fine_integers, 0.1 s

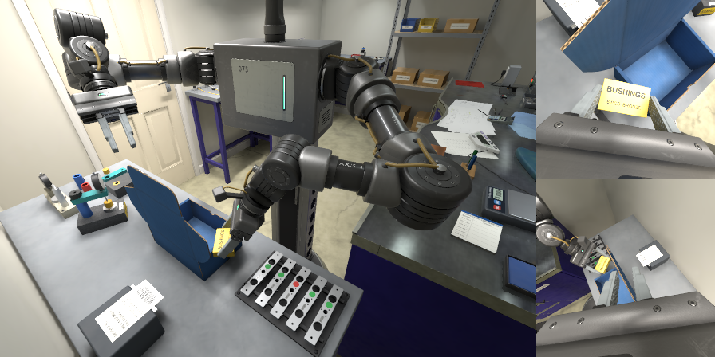R 537 -98 369, 30 64 -71, 91 -42 0, 24. L 481 97 126, 31 -48 -82, -84 -55 0, 79. Base. Camera 787 424 597, -70 -44 -56, -52 86 -3
53748,-9811,36886,-21716,-13825,-9004,2430,48054,9713,12595,24210,-13102,7627,7884,0,0,0

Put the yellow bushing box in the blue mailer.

53738,-9841,36893,-21714,-13822,-9005,2430,47215,6278,12779,22610,-15062,7123,7462,-1,0,1
